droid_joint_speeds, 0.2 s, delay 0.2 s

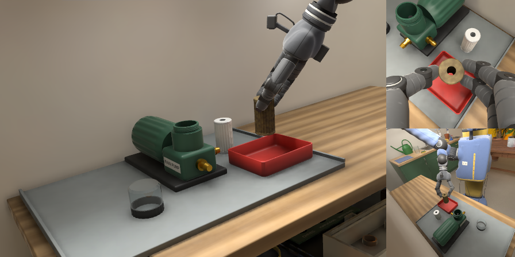R joints 143 30 -123 134 -53 -5 -95, 677 -63 155, 56 15 -82, 27 -96 0, 34, tips 0 -29 176, 15 28 178, -15 27 178. Torso joints 463. Base. Camera 284 685 350, 60 -75 -28, -80 -60 -11

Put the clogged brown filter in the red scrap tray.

[-0.02, 0.01, -0.01, 0.01, 0.00, -0.04, -0.01, 0.87, 0.000, 0.000, 0.000, 0.000, 0.000, 0.000, 0.000, 0.000, 0.000, 0.000, 0.000, 0.000, 0.00]
